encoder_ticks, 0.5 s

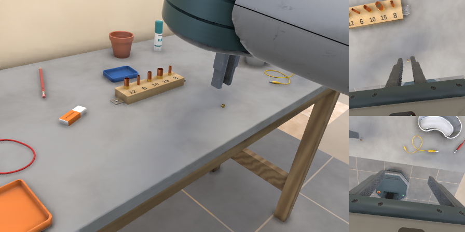R joints 115 35 -89 99 113 -102 67, 566 -171 1071, 0 0 -100, 0 -100 0, 128. L joints 100 22 -92 87 95 -91 64, 667 82 914, 7 1 -100, 0 -100 -1, 24. Torso joints 575. Camera 303 601 1194, 59 -61 -52, -68 -73 8
3359,2446,1041,3172,3335,886,2806,128,3184,2300,997,3038,3132,1018,2781,24,575

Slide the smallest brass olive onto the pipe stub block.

3359,2445,1041,3173,3335,886,2806,128,3159,2309,990,3073,3116,1037,2807,24,575
